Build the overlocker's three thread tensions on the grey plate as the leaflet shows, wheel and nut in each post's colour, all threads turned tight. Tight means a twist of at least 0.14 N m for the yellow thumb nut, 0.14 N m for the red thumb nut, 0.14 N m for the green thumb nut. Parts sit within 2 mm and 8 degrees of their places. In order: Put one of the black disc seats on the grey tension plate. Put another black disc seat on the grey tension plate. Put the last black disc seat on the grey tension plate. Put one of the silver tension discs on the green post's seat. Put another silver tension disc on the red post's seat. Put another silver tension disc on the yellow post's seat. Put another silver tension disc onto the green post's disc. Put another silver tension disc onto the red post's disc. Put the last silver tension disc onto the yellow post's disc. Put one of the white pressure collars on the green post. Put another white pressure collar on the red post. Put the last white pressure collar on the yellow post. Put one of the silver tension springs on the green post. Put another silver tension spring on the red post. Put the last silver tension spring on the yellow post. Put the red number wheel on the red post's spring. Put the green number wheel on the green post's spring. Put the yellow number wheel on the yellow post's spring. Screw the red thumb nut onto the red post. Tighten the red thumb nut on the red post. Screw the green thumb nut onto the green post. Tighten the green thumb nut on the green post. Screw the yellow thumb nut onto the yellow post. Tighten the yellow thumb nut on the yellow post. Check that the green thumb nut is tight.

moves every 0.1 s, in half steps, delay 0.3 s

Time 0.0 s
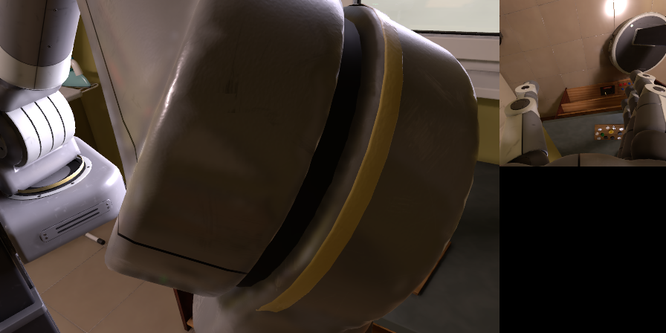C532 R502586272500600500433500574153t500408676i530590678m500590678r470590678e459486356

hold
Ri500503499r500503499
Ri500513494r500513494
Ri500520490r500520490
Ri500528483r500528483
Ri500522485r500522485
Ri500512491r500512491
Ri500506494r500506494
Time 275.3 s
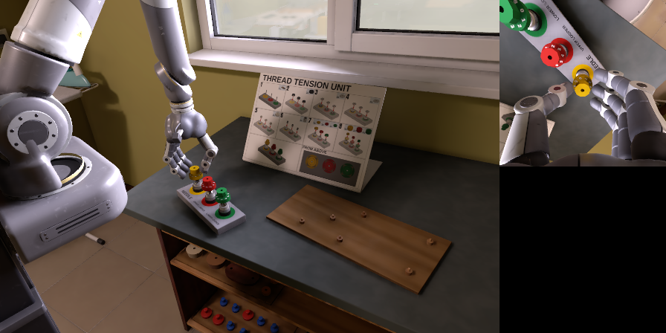C532 R449639480500600500400500504034t500471676i530527678m500527678r470527678e450484431

R501500502500414500500t500506500i500495500m500495500r500495500
R500500500500458500500t500501500i500499500m500499500r500499500
R500500500t500504498i500499499m500497499r500499499
R500500500500500500500t500507497i500498499m500496498r500498499
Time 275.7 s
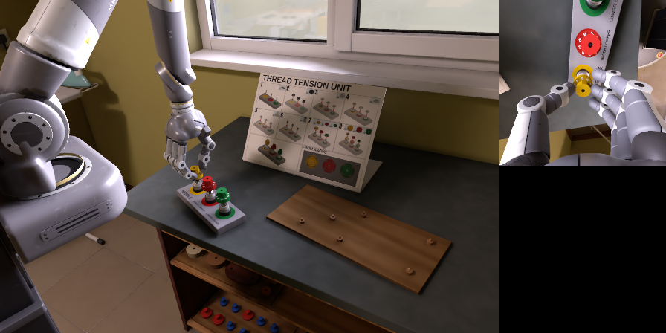C532 R449639480500600500429500429026t500475676i530523678m500524678r470523678e458487427

Rt500509497i500497499m500494498r500497499
Rt500508497r500497499
R499500498500520500500t500508497i500497499m500493498r500497499
R499500498500562500500
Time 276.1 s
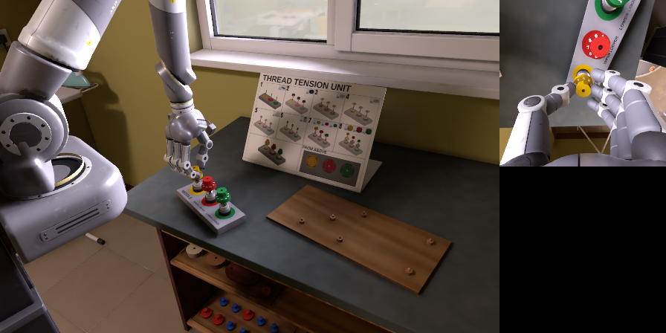C532 R450639480500600500437500422024t500477675i530521677m500524678r470521677e459488426

R499498498500596500500
R499498498500610500500i500499500
R499500498500612500500
R499498498500614500500
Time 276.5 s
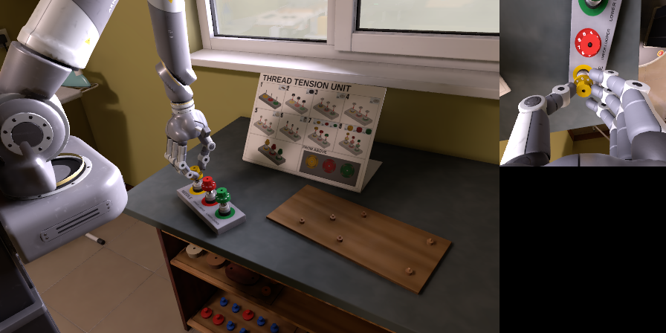C532 R450639480500600500417500445023t500478675i530518676m500524678r470518676e458487427

R499498498500618500500
R497500500500618500500
R497498500500618500500
R497498500500618500500
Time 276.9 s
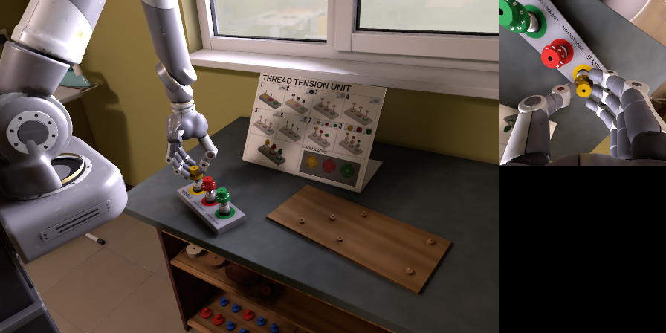C532 R450639480500600500404500528023t500478675i530518676m500524678r470518676e450484431

R498500501500616500500
R498498501500616500500
R498498501500618500500m500492498
R498500501500618500500
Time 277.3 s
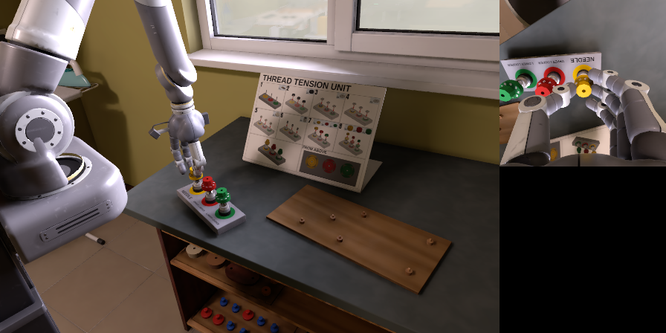C532 R449639479500600500462500593023t500478675i530518676m500524678r470518676e443482435

R500498503500616500500
R500498503499616498500
R500500503499618498500
R501500502500618500500
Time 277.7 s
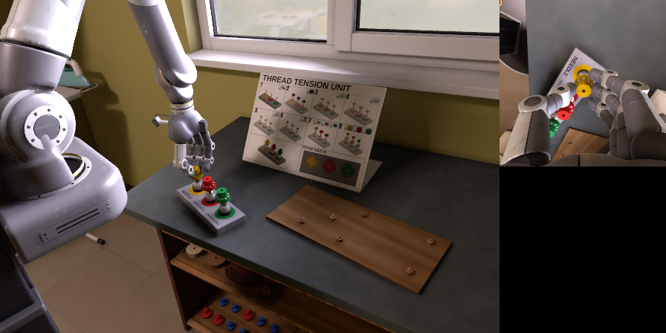C532 R449639479500600500549500587023t500478675i530518676m500524678r470518676e435481439

R501498502500616500500
R501500502500616500500
R501500502500618500500
R502498499500618500500
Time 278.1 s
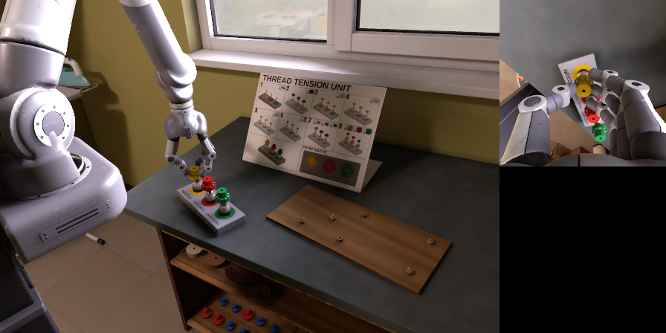C532 R449639480500600500599500516023t500478675i530518676m500524678r470518676e426481443

R502500499499616498500
R502500499499616498500
R502500499500616500500t500508498
R502500499500616500500
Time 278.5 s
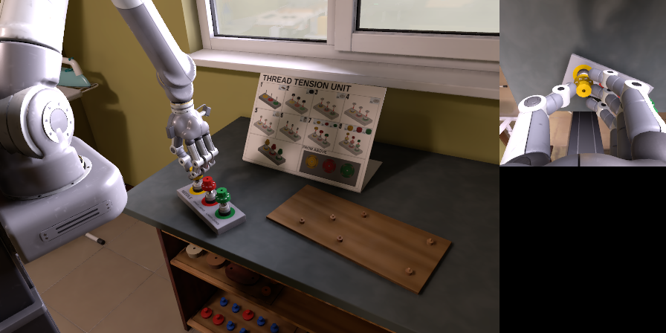C532 R449639480500600500574500433023t500478675i530518676m500524678r470518676e418482447

R502500499500618500500r500499500e454514519
R500500497500618500500
R500500497500616500500i500499500m500491497
R500500497499616498500r500499500
